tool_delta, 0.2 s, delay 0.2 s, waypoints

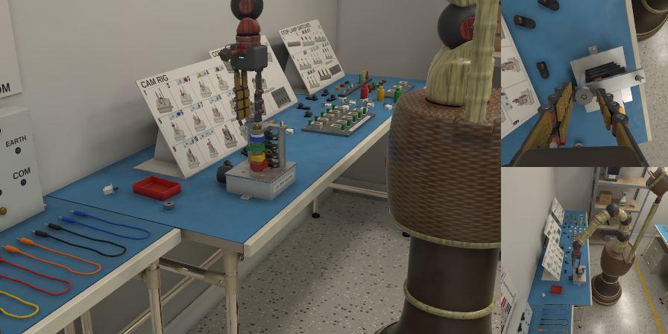R -9 422 1517, 1 100 -1, 73 -1 -68, 40. Base. Camera 615, -1 35 93, 100 2 0

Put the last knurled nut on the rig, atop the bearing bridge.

R498500494500500500501 B500501500
